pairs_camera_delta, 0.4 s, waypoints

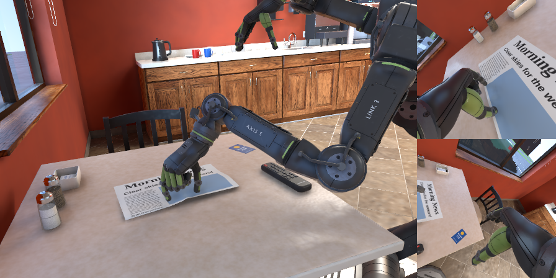R 148 -286 937, 7 94 33, -89 -9 45, 96, tips 15 -12 123, 21 106 124, 4 106 125, -13 107 122, -28 104 102. L -64 131 751, 7 94 32, 90 -20 39, 39, tips 15 -9 125, 15 -84 126, 6 -44 74, -10 -40 66, -22 -39 60. Camera 393, -6 -94 -33

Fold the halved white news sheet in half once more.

R: position x=+0 y=+0 z=+0 rotation rx=+0.0 ry=+0.0 rz=+0.1 | L: position x=+2 y=+13 z=+5 rotation rx=+0.0 ry=+0.3 rz=+0.1 thumb thumb_x=+0 thumb_y=+0 thumb_z=+0 index index_x=+0 index_y=+0 index_z=+0 middle middle_x=+0 middle_y=+0 middle_z=+0 ring ring_x=+0 ring_y=+0 ring_z=+0 little little_x=+0 little_y=+0 little_z=+0
